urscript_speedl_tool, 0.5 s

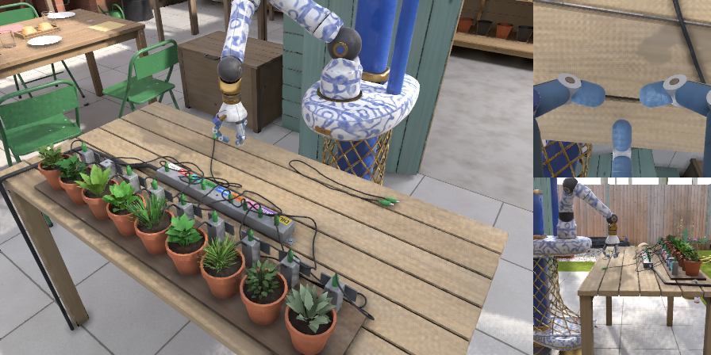R -116 685 1163, 0 100 0, -51 0 86, 33, tips 0 -24 132, 21 12 133, -21 12 132. Base. Camera 736, -1 58 81, 100 1 0

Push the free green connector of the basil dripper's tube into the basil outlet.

speedl(in_tool([0.071, 0.165, 0.023, 0.00, 0.00, 0.00]), a=5)
rq_move(196)
set_thumb([0.000, 0.000, 0.000])
set_index([0.000, 0.000, 0.000])
set_middle([0.000, 0.000, 0.000])
set_base([0.000, 0.000, 0.000])
